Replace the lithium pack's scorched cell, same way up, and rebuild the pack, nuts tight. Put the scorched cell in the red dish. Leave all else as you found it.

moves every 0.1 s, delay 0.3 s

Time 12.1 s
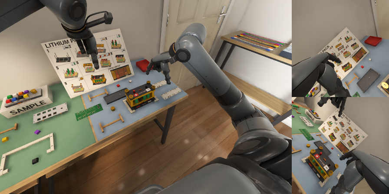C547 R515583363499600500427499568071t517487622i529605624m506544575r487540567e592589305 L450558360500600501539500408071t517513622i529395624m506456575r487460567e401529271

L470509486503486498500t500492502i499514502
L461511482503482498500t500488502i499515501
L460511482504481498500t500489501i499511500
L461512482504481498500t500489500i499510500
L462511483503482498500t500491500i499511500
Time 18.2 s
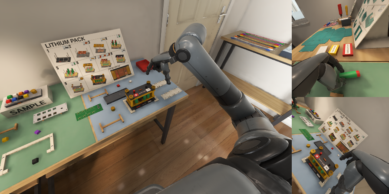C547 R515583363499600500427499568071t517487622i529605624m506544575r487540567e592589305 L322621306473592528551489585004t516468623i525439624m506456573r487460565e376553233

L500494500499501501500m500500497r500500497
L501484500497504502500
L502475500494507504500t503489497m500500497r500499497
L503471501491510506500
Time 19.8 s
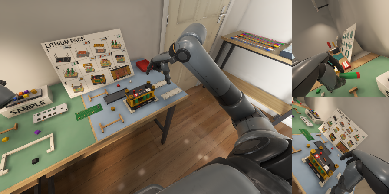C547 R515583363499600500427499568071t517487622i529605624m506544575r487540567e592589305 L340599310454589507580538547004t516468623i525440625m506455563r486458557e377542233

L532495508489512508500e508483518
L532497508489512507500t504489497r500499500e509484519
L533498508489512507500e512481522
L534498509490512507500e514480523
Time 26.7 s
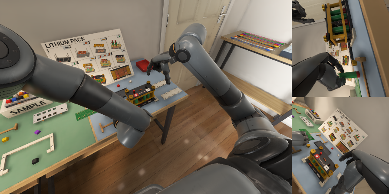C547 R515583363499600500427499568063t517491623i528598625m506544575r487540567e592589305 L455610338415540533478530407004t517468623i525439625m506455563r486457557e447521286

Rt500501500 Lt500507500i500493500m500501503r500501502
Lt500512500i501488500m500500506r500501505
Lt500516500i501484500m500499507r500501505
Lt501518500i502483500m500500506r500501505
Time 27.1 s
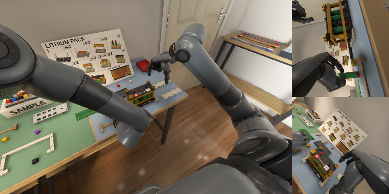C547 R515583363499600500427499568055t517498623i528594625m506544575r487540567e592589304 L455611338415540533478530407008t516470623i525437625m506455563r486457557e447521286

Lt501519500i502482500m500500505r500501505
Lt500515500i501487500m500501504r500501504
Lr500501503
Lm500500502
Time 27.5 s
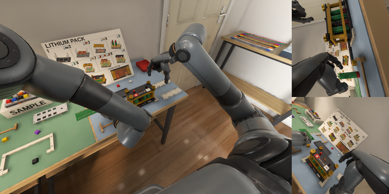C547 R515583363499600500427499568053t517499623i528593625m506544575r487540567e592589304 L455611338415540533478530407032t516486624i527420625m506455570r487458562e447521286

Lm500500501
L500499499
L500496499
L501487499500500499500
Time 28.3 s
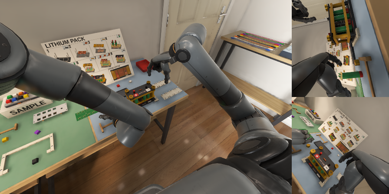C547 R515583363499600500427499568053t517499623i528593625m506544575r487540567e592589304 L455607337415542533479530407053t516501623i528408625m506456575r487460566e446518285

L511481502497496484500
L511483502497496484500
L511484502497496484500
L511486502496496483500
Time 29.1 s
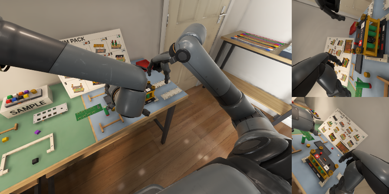C547 R515583363499600500427499568053t517499623i528593625m506544575r487540567e592589305 L465591338439577519502525403053t516501623i528408625m506456575r487460566e430506276

L514501505497496483500
L514503505496496483500
R500503500 L514504505496496483500
R501511500 L514504505497496483500
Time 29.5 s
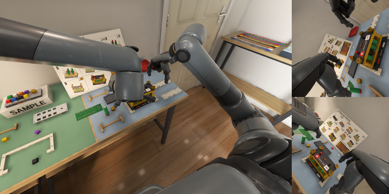C547 R515583363499600500427499568053t517499623i528593625m506544575r487540567e592589304 L472590340459590512513519403053t516501623i528408625m506456575r487460566e424508275

R501519500500499500500 L514504506497496483500
R501521500 L513504505497496484500
R501518500 L512503504497497487500
R501510500 L507502502499498492500
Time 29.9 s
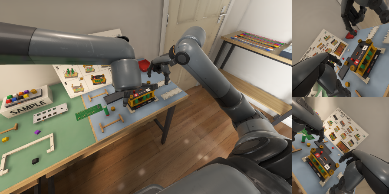C547 R515586363499600500426499568053t517499623i528593625m506544575r487540567e593590303 L479592342483598505523509403053t516501623i528408625m506456575r487460566e419513276

R500504499
L501500500500500499500
hold
hold
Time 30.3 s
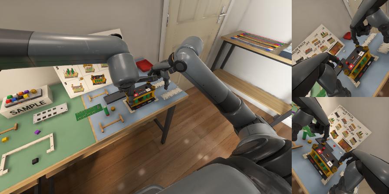C547 R516593363499600500426499567053t517499623i528593625m506544575r487540567e594593300 L483593343499600501528502404053t516501623i528408625m506456575r487460566e416517276

hold
hold
L500510499
R500501500 L500520500
R500509501501500499500 L500522500
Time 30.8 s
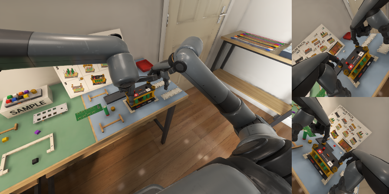C547 R516593363499600500426499567053t517499623i528593625m506544575r487540567e594593299 L484593343499600501528501404053t516501623i528408625m506456575r487460566e416518277

R501516501 L499518500
R503515501 L500514500
R505511499 L500513499
R503509490 L500514500i500499500
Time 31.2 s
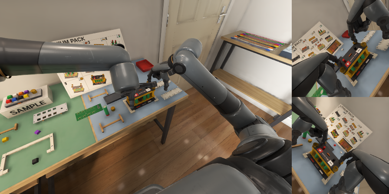C547 R516595363500600501426499567053t517499623i528593625m506544575r487540567e594593299 L484600343499600501528501404053t516501623i528408625m506456575r487460566e417520278

R501506481
R508503481
R517501489
R520501502i500498500
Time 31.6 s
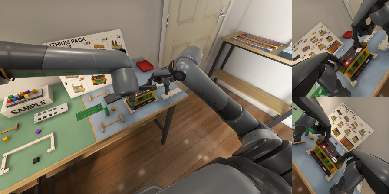C546 R517599360499600502426498567054t517499623i528595625m506544575r487540567e596596296 L484601344499600505528505404053t516501623i528407625m506456575r487460566e417521280

R517502514
R507502522 Li500501500
R495501523
R484501515i500503500
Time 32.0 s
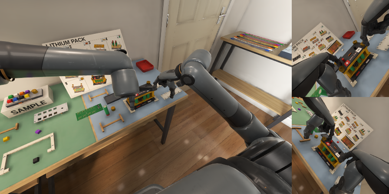C546 R524600357499600502426498567053t517499623i528592625m506544575r487540567e600597289 L484601344499600506528506404053t516501623i528406625m506456575r487460566e417521280

R478501504500499500500
R480502490i501509499
R485502479i501511499 L499511499
R493502474i501512499 L497511497i499504501
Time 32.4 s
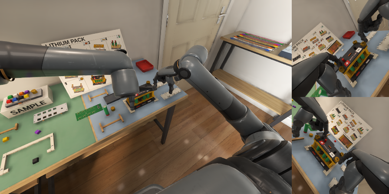C547 R521599364500600502426499568049t517499623i527584626m506544575r487540567e597595293 L483601344499600506528506404054t516501623i528406624m506456575r487460566e416521279

R499502475i501507499 L496511496
R503502485 L495511495i499505502
R503502497i500495501 Li499506502
R497501508i499491502 Li499508502
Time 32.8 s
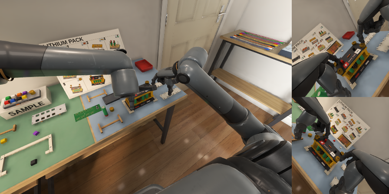C547 R521599359500600503430498571057t517499623i529601624m506544575r487540567e597596291 L483601344499600506529506404055t516501623i528404624m506456575r487460566e416521278

R491501515i499490502 L496511499i499510502
R483500511i500494501 Li499512502
R479501502 L498510499i499513501
R482502489i500504499 L499510499i498514501
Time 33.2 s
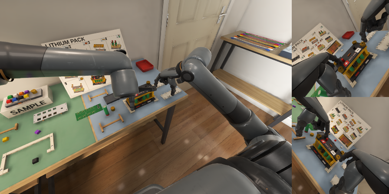C547 R524600361499600502427498568053t517499623i528594625m506544575r487540567e599596290 L484602344500600506527505404056t516501623i528401624m506456575r487460566e416521279

R487501478 Li498514501
R502500477 Li499513501
R516501485 Li498514501
R522502500499500500500i500495501 Li498515501
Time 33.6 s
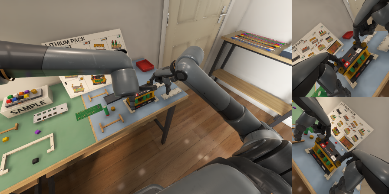C547 R518600360499600502426498567055t517499623i528597624m506544575r487540567e597595294 L484601344500600506527506404055t516501624i528404624m506456575r487460566e417521279

R520502513 L499511498
R509503522i500496501 Li498516501
R495502522i500500501
R484500513i500502500 Li498516502
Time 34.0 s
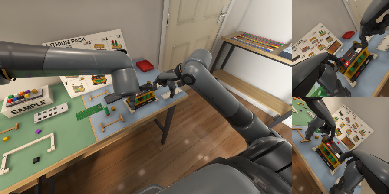C546 R524599357499600502425498566053t517499623i528592625m506544575r487540567e600596289 L484602345500600506527505404055t516501623i528404624m506456575r487460566e417522280

R478500502 L499511497
R480501488i501506499
R487501478i501505499 L499512496
R503500478i500498500
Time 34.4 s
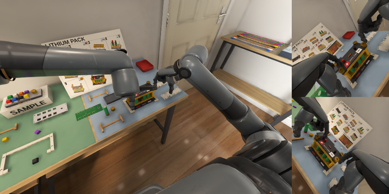C547 R521600363500600501426499567051t517499623i527588626m506544575r487540567e598595293 L484601344499600506528506404053t516501623i528407625m506456575r487460566e417521279

R516500486e508506481
R521501500i500495501
R520502513i500493501
R511502523i500494501
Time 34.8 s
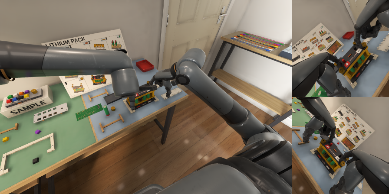C547 R519599356499600501426499567056t517499623i528599624m506544575r487540567e599595292 L484601345500600506528506404053t516501623i528406625m506456575r487460566e417521279

R496503524 Li498515500
R484501514i500502500
R479501502
R481501488i501507499 Li499512500
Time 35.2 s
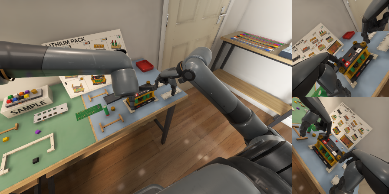C547 R524600361499600501425499566051t517499623i527589625m506544575r487540567e599596290 L483601344499600506528506404053t516501623i528408626m506456575r487460566e416521279

R487501478i501505499
R503500479 Li499510500
R516500486
R521501500i500496501 Li499511501
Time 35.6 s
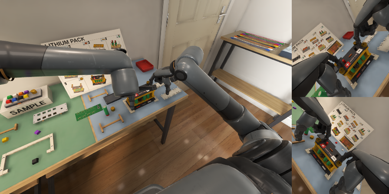C547 R518600360499600501426499567055t517499623i528597624m506544575r487540567e597595294 L484601344500600506528506404052t516501623i528410625m506456575r487460566e417521279

R520502513i500495501
R511502523i500495501
R497503524
R484501514
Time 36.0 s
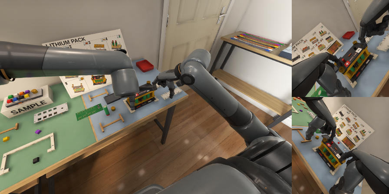C546 R523599356499600501425498566053t517499623i528594625m506544575r487540567e600596289 L484601345500600506527506404053t516501623i528407625m506456575r487460566e417521280

R478501502i501504500 Li499511501
R481501489
R487501478i501505499 Li499509501
R503501479i500498500
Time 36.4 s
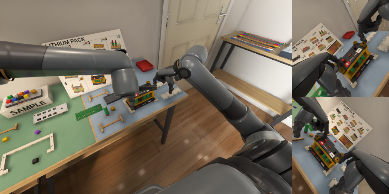C547 R521599363500600501426499567050t517499623i527587626m506544575r487540567e598595293 L483601344499600506528506404052t516501623i528409625m506456575r487460566e417521279

R516501487i500496500 Li499508501
R521501500
R520501513i500494501
R510502522i500496501
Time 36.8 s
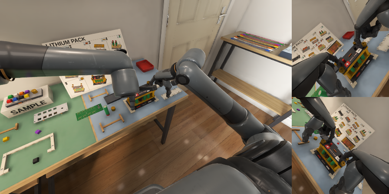C547 R519599356499600501426499567055t517499623i528598624m506544575r487540567e598596292 L484601344500600506528506404053t516501623i528408625m506456575r487460566e417521280

R496502523i500499500
R484501514i500502500
R478501502
R480501489i501507499 Li499509501
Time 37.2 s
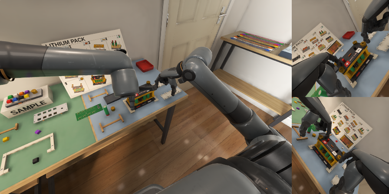C547 R524600361499600501425499567051t517499623i527589625m506544575r487540567e600595290 L484601344499600506528506404053t516501623i528408625m506456575r487460566e416521279

R486501478i501508499
R502501478i500499500 Li499506501
R516501487i500497501
R521502501i500496501
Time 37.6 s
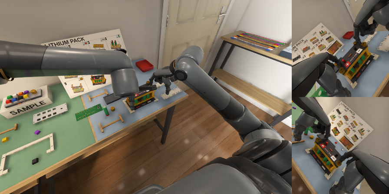C547 R518599360499600501426499567055t517499623i528597624m506544575r487540567e597595294 L484601344500600506528506404052t516501623i528409625m506456575r487460566e417521279

R519502514i500495501
R510502523
R496502524i500499500
R484501514i500502500 Li499508500
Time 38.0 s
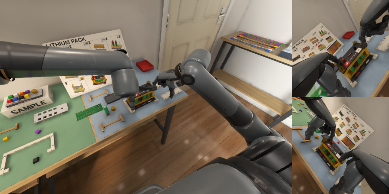C546 R523599356499600501425498566053t517499623i528594625m506544575r487540567e600596289 L484601344500600506527506404053t516501623i528407625m506456575r487460566e417521280

R478501505
R482502499i501509499
Ri501510498
R496501498
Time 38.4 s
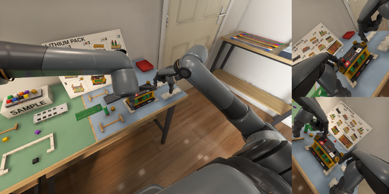C547 R521599364500600501426499567049t517499623i527585626m506544575r487540567e598594293 L483601344499600506528506404053t516501623i528408625m506456575r487460566e416521279

R500501501
R500501500i500498500 Li499507501
R497501492i500497501
R497502484
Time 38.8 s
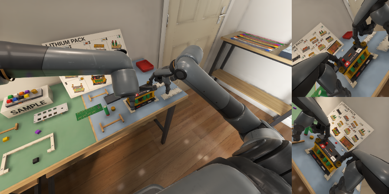C547 R518599363500600501426499567054t517499623i528596624m506544575r487540567e597594296 L484601344500600506528506404053t516501623i528407625m506456575r487460566e417521280

R506502483i500496501
R516501488i500495501
R520501501
R519501513i500494501
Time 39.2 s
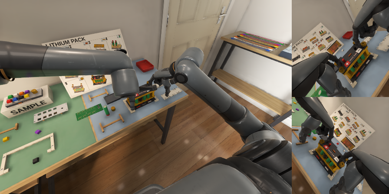C547 R518599358499600501426499567054t517499623i528596624m506544575r487540567e598595294 L484601344500600506528506404053t516501623i528407625m506456575r487460566e417521279

R509502522 Li499508502
R496502523i500501500e491499515
R485501515
R479501503i501505499
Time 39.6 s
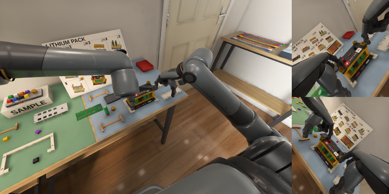C546 R525599359499600501425499567052t517499623i528591625m506544575r487540567e601595289 L484601344500600506528505404053t516501623i528407625m506456575r487460566e417521280

R480501490i501508499
R486502479i501508499 Li499506500
R501501479
R516501487i500497500 Li499505500
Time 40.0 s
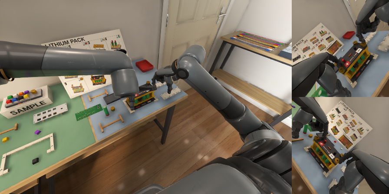C547 R519599363500600501427499568053t517499623i528593625m506544575r487540567e597595294 L483601344499600506528506404052t516501623i528409626m506456575r487460566e416521279

R521502501i500496500
R519502514500500500500i500495501
R510501523i500496501
R496502523
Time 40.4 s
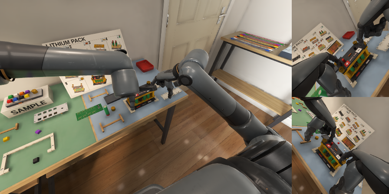C546 R521599355499600501425499566055t517499623i528597624m506544575r487540567e599596290 L484601344500600506528506404053t516501623i528407625m506456575r487460566e417521280

R484501514i500501500
R478501503
R481501489i501504499
R489502480
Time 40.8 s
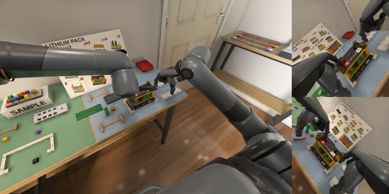C547 R523600363499600501425499567051t517499623i528590625m506544575r487540567e599595292 L484602344499600506528506404053t516501623i528407625m506456575r487460566e417521279

R505502481
R516501488i500497501
R520501501i500497501
R518501513
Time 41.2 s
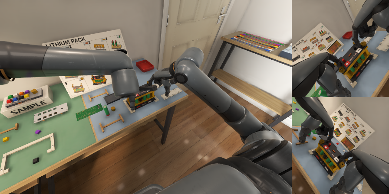C547 R518599358499600502426498567054t517499623i528595624m506544575r487540567e598595294 L484601344500600506528506404053t516501623i528407625m506456575r487460566e417521280

R507502521
R495502522
R484501514i500502500
R479500505i500503499
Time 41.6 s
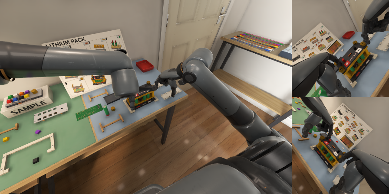C546 R525599359499600502425498567052t517499623i528592625m506544575r487540567e600596289 L484602344500600506528506404053t516501623i528407625m506456575r487460566e417521280

R482496502
R490493502
R497500504
R500509505
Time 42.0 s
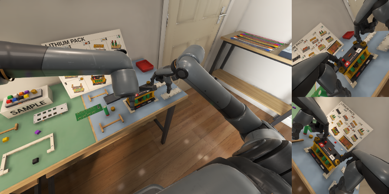C547 R519599363499600501426499567053t517499623i528594625m506544575r487540567e597594295 L484601344500600506528506404053t516501623i528407625m506456575r487460566e417521279

R504509513
R506505522
R499502525
R489502520
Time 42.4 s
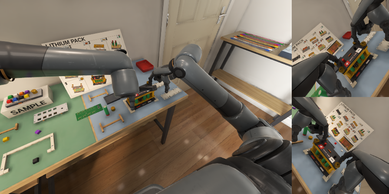C547 R517599365499600501426499567053t517499623i528593624m506544575r487540567e596594297 L484601344500600506528506404053t516501623i528407625m506456575r487460566e417521279

R480502509i500502500
R477502496i501505500 Li499507500
R484502484
R495501478
